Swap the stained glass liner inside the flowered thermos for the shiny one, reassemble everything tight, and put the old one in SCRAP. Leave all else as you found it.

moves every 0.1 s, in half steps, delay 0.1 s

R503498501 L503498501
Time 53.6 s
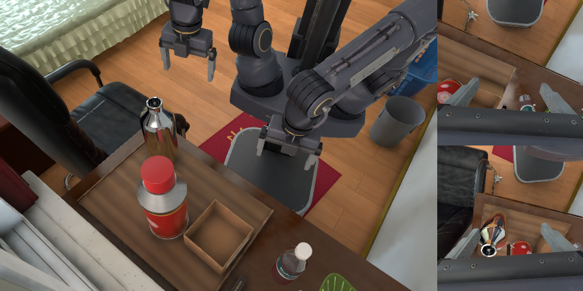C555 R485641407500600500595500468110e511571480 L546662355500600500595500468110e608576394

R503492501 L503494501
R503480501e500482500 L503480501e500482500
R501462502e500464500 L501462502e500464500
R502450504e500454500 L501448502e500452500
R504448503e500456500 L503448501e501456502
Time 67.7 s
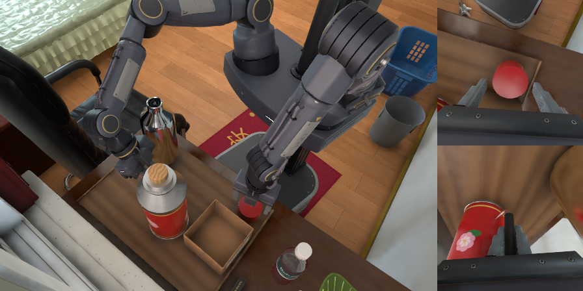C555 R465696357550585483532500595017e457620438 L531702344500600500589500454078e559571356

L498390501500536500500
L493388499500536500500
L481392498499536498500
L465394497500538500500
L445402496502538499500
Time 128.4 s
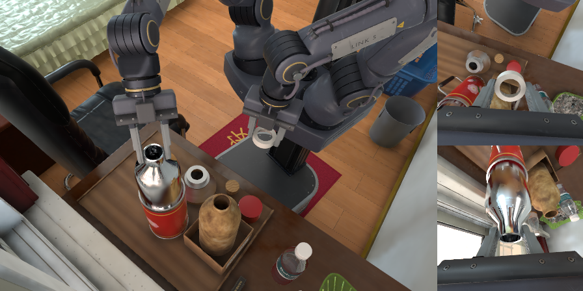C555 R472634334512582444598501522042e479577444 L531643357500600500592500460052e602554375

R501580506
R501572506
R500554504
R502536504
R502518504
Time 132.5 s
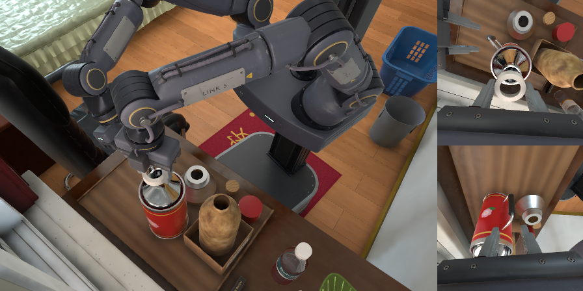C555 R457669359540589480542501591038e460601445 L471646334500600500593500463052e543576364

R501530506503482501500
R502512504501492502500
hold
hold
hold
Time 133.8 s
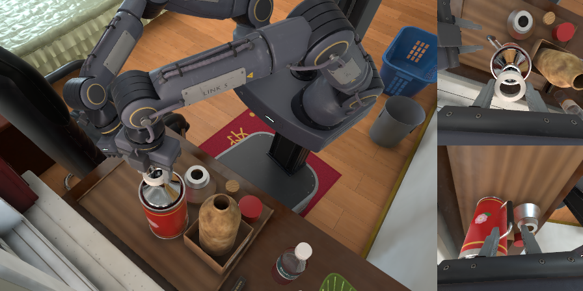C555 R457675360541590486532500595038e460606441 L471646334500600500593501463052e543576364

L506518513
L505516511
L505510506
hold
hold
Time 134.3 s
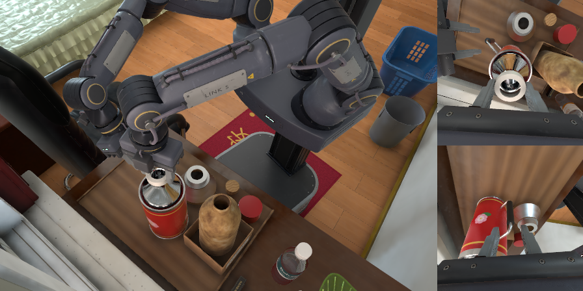C555 R457675360541590486532500595038e460606441 L472650336500600500593500463052e544575365

hold
L501502502
L501508502
R501498502 L503510501
L503510501
L503510501
L503512501
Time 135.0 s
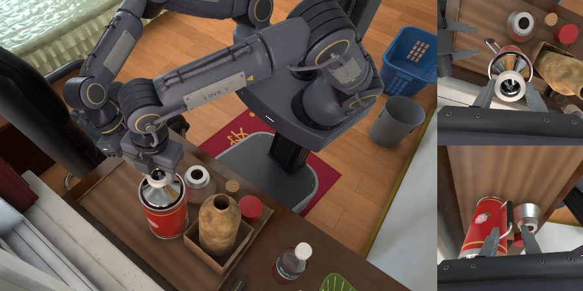C555 R457675360541590486532500595038e460606441 L472652336500600500593500463052e544576365

L503512501
L503514501
L503514501
L503514501
L503512501
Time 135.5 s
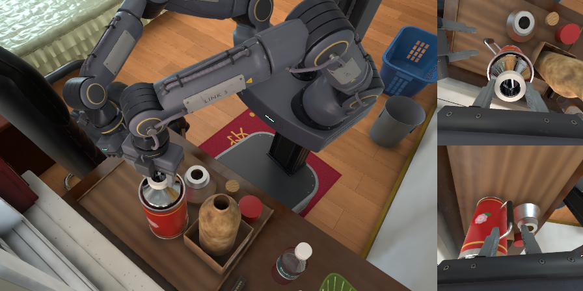C555 R457675360541590486532500595038e460606441 L472655336500600500593500463052e543576364

L502518499
L502522499
L503526501
L500500500
hold
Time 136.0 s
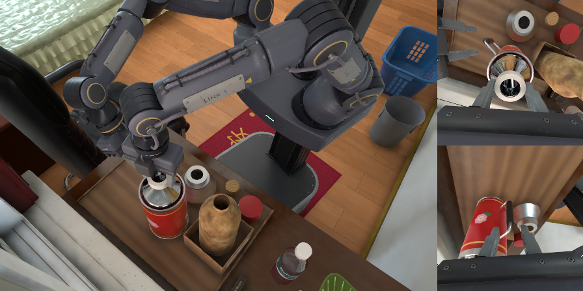C555 R457675360541590486532500595038e460607440 L472655336500600500593500463052e543576364

hold
L504500503
hold
hold
L503500501500500500513
hold
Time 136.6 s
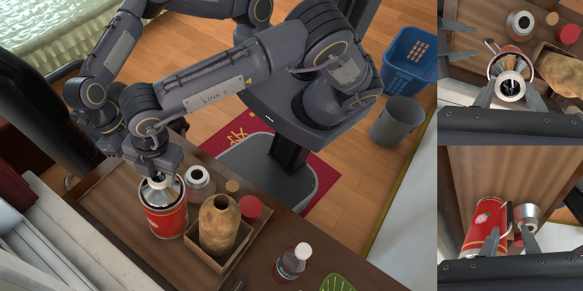C555 R457675360541590486532500595038e460606441 L472655336500600500593500463052e543576364

hold
hold
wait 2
L501490502
L501472502
R504504500 L506460508500498500513
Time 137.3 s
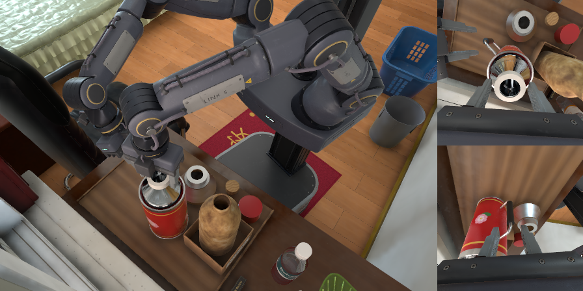C555 R457675360541590486532500595038e460606441 L472654336500600500593500463065e543576365

R511516499 L517460521500492500500
R519534497 L531476540500486500500
R524552495 L545500560500482500500
R526564494500502500500 L556522577500480500500
R525568492 L559540580500478500500
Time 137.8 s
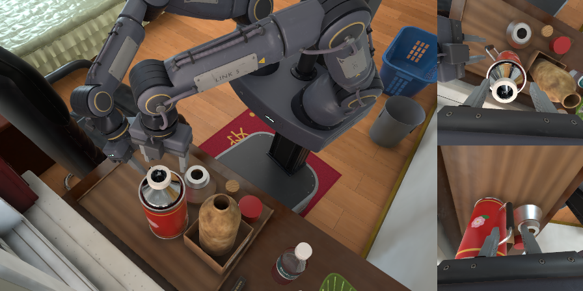C555 R460681359541590486532500595038e460609440 L478648344500600500596500471078e550569369

R522560494 L555556575500476500500
R513544496 L546574562500476500500
R506528499500502500462 L535588548500476500500
L524598531502476499500
L514604520502476499500
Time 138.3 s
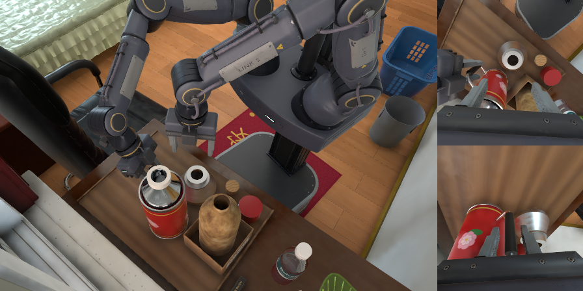C555 R465695357541590486533500594038e459615437 L490665361500600499600500492078e555563376

R503498501 L508602507500478500500
L504588503500482500500
L503562501500486500500
L503536501
L503514501
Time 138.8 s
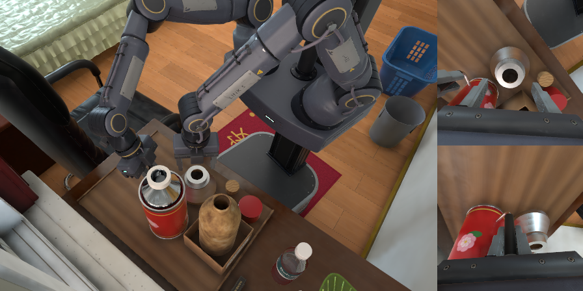C555 R465696358541590485534500594018e459615437 L492688364501600500599499510078e543571376

hold
hold
hold
L500510500
L500524500501498502500
L501540502
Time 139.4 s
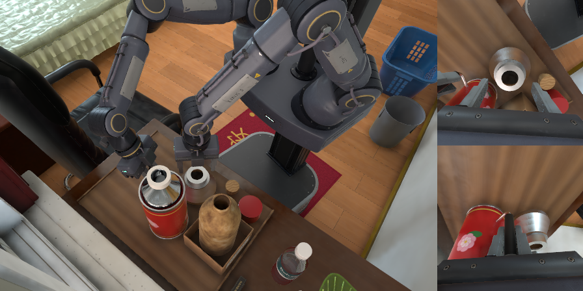C555 R465696358541590485534500594018e459615437 L492691364500600500599500511078e541572376

L503546501
L503540501
L501528502
L501514502
hold
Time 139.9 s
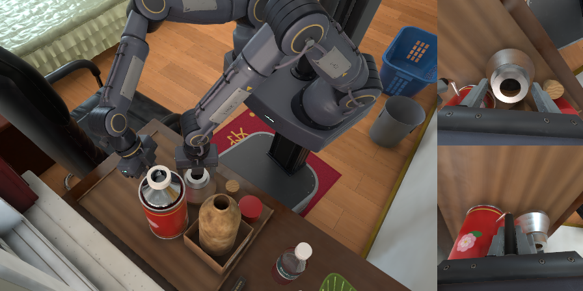C555 R465696358541590485534500594018e459615437 L492701364500600500599500512078e536578374

hold
L502498499500500500469
hold
hold
hold
hold
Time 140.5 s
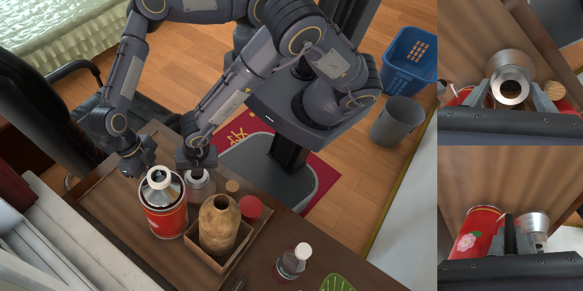C555 R465696358541590485534500594018e459615437 L492702364500600500599500512067e535578374

hold
hold
hold
L503480501
L503460501
L503432501
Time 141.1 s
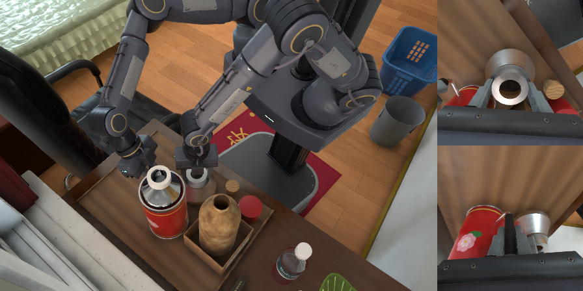C555 R465696358541590485534500594018e459615437 L492699364500600500599500512060e536578374

L503410501
L501394502
L500390500
L502388499
L503392501
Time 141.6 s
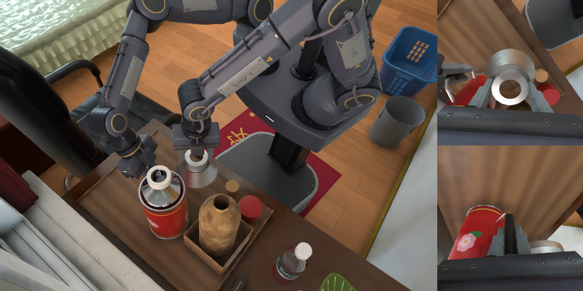C555 R465696357541590485534500594018e459615437 L492675364500600500599500512060e549566377

L504400498500498500500
L504412494500492500500
L505428488499480498500
L507436488500468500500
L508444485500464500500
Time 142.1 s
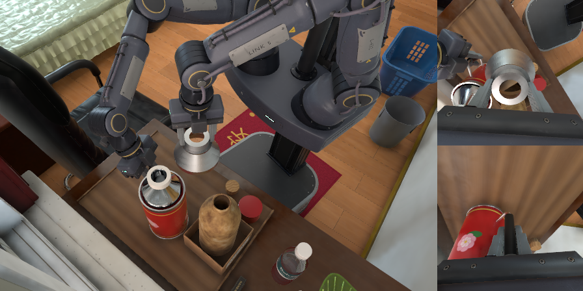C555 R465696357541590485534500594018e459615437 L492652362500600500598500522060e561559380

L510444479500462500500
L512448474500462500500
L514450469498462501500
L515454466500462500500
L516458461500462500500
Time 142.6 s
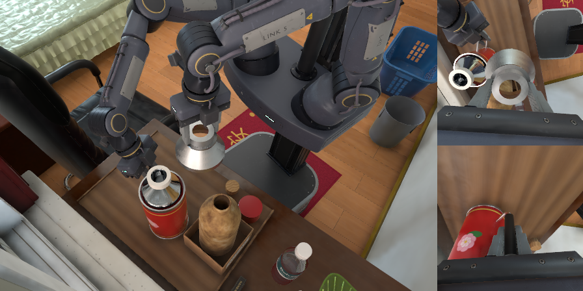C555 R465696357541590485534500594018e459615437 L495638355500600500584500554060e566557381

L518462455500462500500
L516464456500464500500
L511464454500462500500
L505462455500462500500
L494458461499462498500
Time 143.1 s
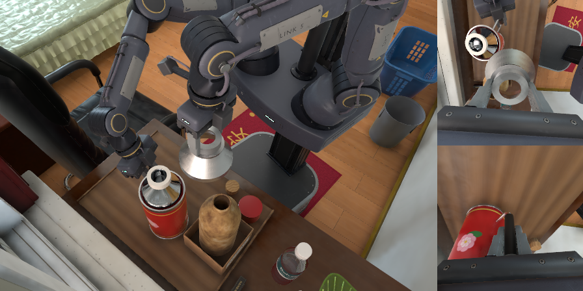C555 R465696357541590485534500594018e459615437 L498628343500600501561500580060e568557380

L483456466499462498500
L471458477498464501500
L463460485498464501500
L456462493500462500500
L452466497500462500500
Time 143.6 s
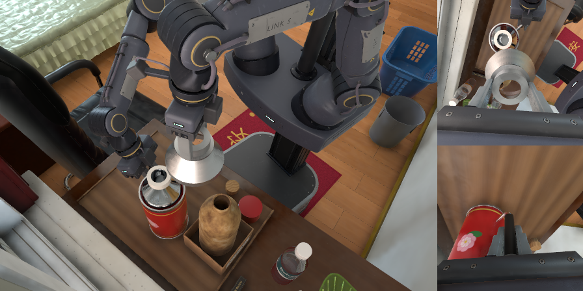C555 R465696357541590485534500594018e459615437 L491617336500600500530500595060e559560379

L449474501500462500500
L448482503500464500500
L448504503498468501500
L453528503499476503500
L463560502501486502500
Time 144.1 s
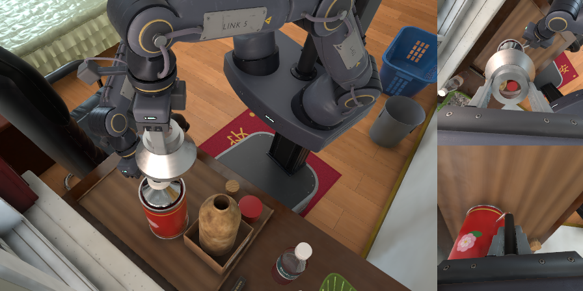C555 R465696357541590485534500594018e459615437 L477614336500600500499500600060e544570377

L476586501
L487604502500500500500
L497604504
L503590501
L504572500
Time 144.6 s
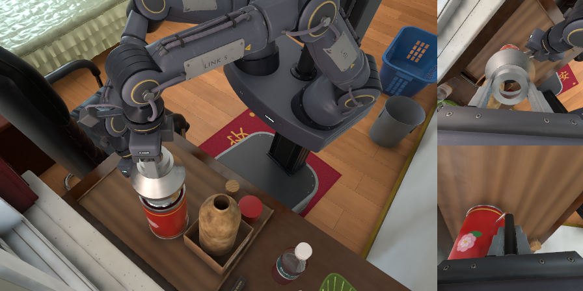C555 R465696357541590485534500594018e459615437 L472638336500600500495500600060e539573377

L504550500
L503528501
L503512501
hold
hold
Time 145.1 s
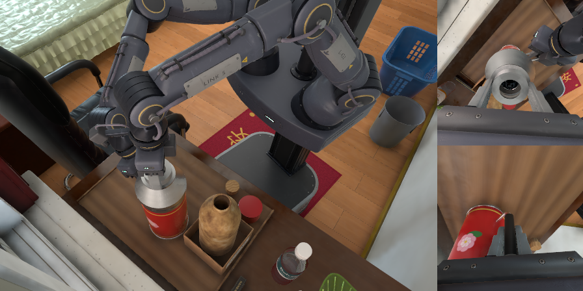C555 R465696357541590485534500594018e459615437 L472649336500600500495500600060e538574377

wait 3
L503500501
hold
L503504501
L501508502
L503510501
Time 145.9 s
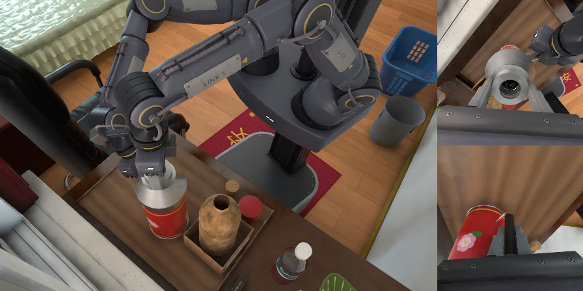C555 R465696357541590485534500594018e459615437 L472649336500600500495500600060e538575377

L502506499
L502504499
L503506501
L503510501
L503510501
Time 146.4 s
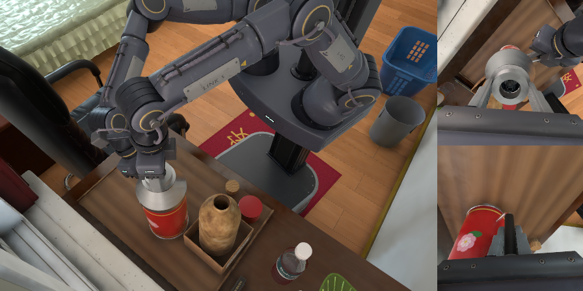C555 R465696357541590485534500594018e459615437 L472652336500600500495500600060e537575377

L503510501
L503508501
L501510502
hold
L501498502
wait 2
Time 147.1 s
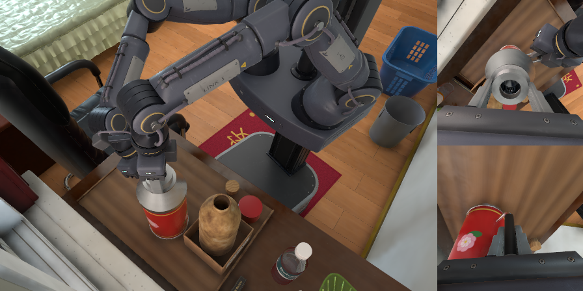C555 R465696357541590485534500594018e459615437 L472653336500600500495500600060e537575377

hold
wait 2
L501498502500522500500
L501498502500548500500
L501498502500578500500
L501500502500600500500
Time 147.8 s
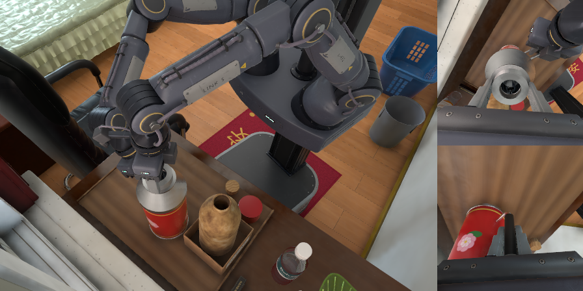C555 R465696357541590485534500594018e459615437 L472653336500600500518500598060e537575376

L501500502500612500500
L501500502500612500500
L501500502500614500500
L501500502501612502500
L501500502500612500500
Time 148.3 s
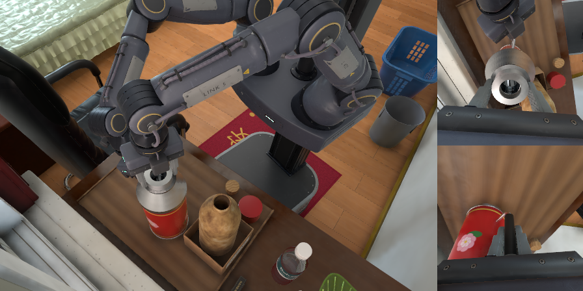C555 R465696357541590485534500594018e459615437 L472653336500600500593500537060e540575371

L501500502500612500500
L501500502500612500500
L501500502500612500500
L501500502500614500500
L501500502500614500500
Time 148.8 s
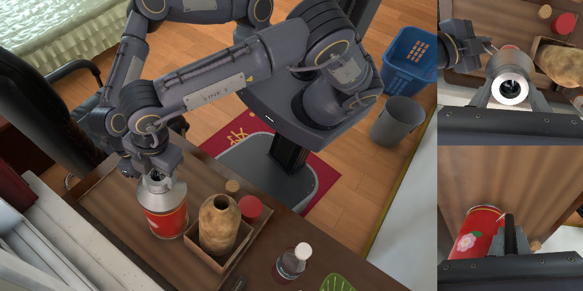C555 R465696357541590485534500594018e459615437 L472653336500600500580500441060e543576365

L501500502500614500500
L501500502500612500500
L501500502500614500500
L502500504500612500500
L502500504499612498500
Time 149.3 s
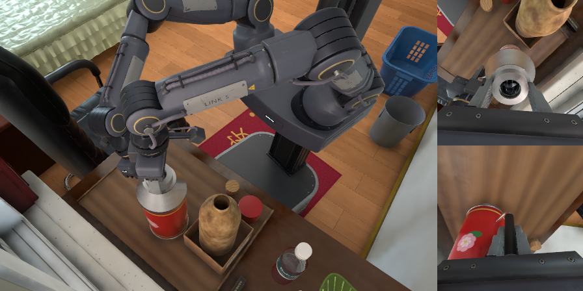C555 R465696357541590485534500594018e459615437 L472653336500600500490500400060e546578359

L501500502499614498500
L501500502500614500500
L501500502500612500500
L502500504500614500500
L501500502500612500500
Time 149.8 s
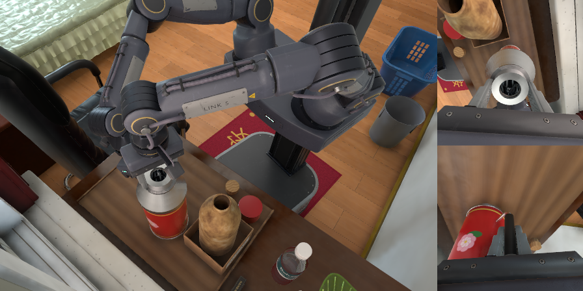C555 R465696357541590485534500594018e459615437 L472653336500600500410500457060e548580354

L503500501500612500500
L501500502500612500500
L501500502500612500500
L501500502500610500500
L503500501500592500500
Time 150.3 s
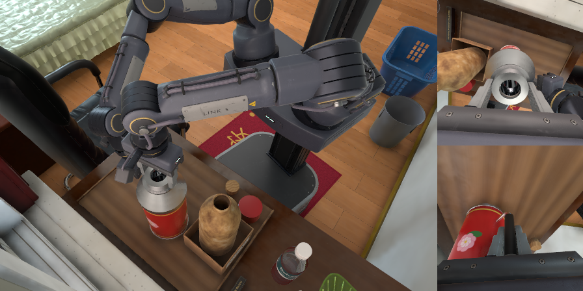C555 R465696357541590485534500594018e459615437 L472654336500600500416500554060e549583349

L501500502500566500500
L501500502500536500500
hold
hold
L501498502500500500500
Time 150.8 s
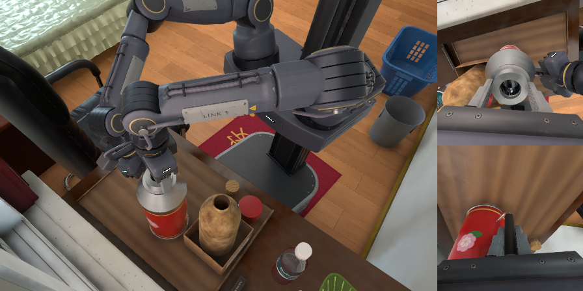C555 R465696357541590485534500594018e459615437 L472654336500600500444500583060e550585347

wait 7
L501498502500500500511
hold
hold
hold
hold
L503500501500486500500
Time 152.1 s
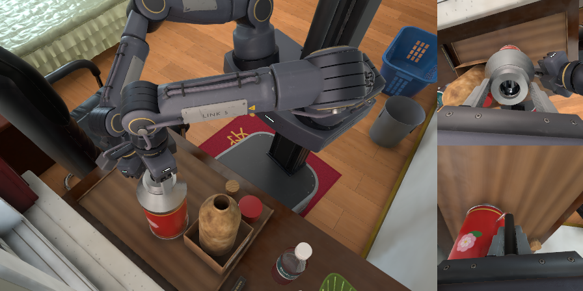C555 R465696357541590485534500594018e459615437 L472654336500600500445500583071e549585347

L503500501498464501500
L504500503498434501500
L504498503500406500500
L503498501500392500500
L501498502500388500500
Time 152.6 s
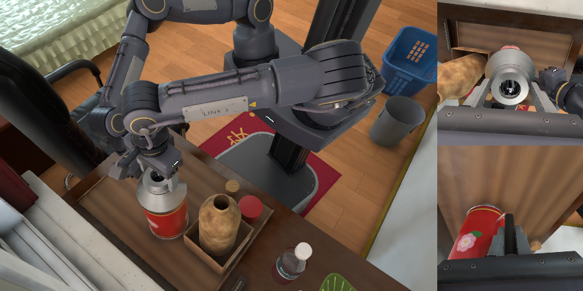C555 R465696357541590485534500594018e459615437 L472654336500600500414500551071e549583349

L501500502500384500500
L503498501500386500500
L503498501500386500500
L503498501498384501500
L503498501498384501500
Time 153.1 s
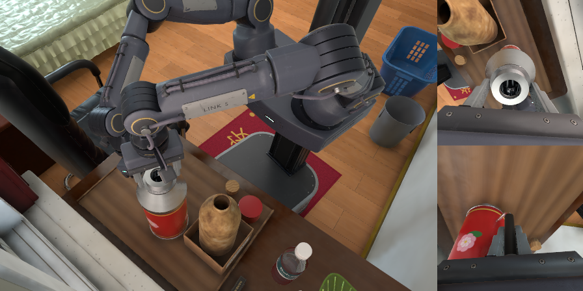C555 R465696357541590485534500594018e459615437 L472654336500600500412500453071e547580354

L501498502501386502500
L501498502501384502500
L503500501500386500500
L504498503500386500500
L503500501500384500500
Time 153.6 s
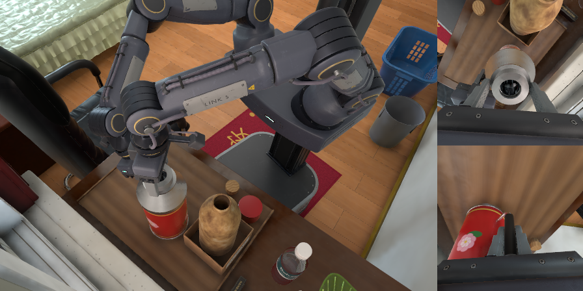C555 R465696357541590485534500594018e459615437 L472654336500600500496500400071e546577359

L503498501500388500500
L501498502500386500500
L501498502500384500500
L503500501500388500500
L503498501501388502500
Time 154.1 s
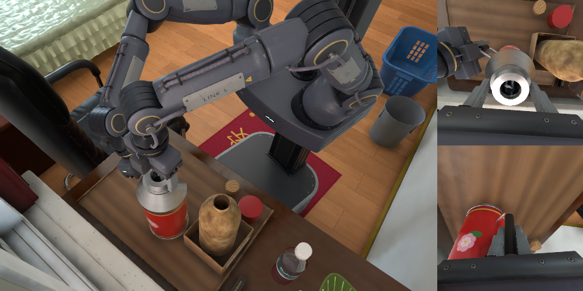C555 R465696357541590485534500594018e459615437 L472654336500600500585500447071e543576365

L503498501501386502500
L503498501500400500500
L501500502500422500500
L501498502500452500500
L503498501500480500500
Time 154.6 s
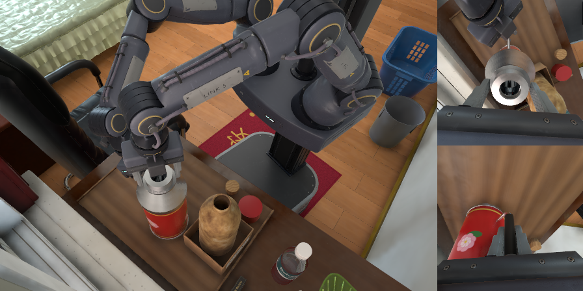C555 R465696357541590485534500594018e459615437 L472654336500600500594500534071e540575371

hold
L503500501500500500476
hold
hold
hold
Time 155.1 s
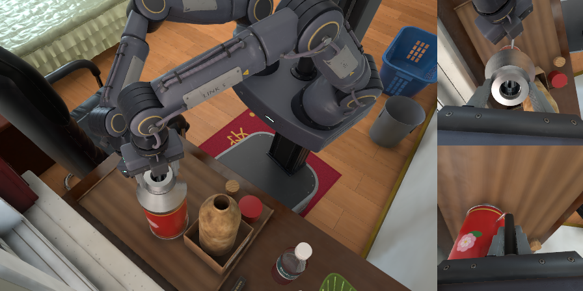C555 R465696357541590485534500594018e459615437 L472654336500600500590500543061e540575371

hold
hold
L503498501500522500500
L503498501500548500500
L503498501500574500500
L503498501500592500500
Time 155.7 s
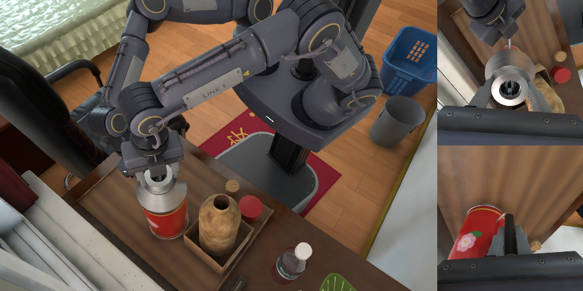C555 R465696357541590485534500594018e459615437 L472654336500600500596500527060e541575370

L503498501500604500500
L503498501500602500500
L503498501500602500500
L503498501500604500500
L503498501500602500500
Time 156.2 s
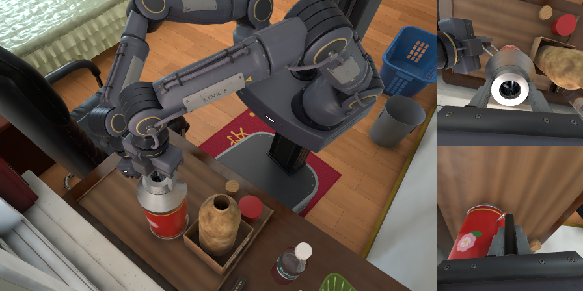C555 R465696357541590485534500594018e459615437 L472654336500600500581500442060e543576365

L503498501500604500500
L503498501500602500500
L503498501500602500500
L503498501500604500500
L503498501500600500500
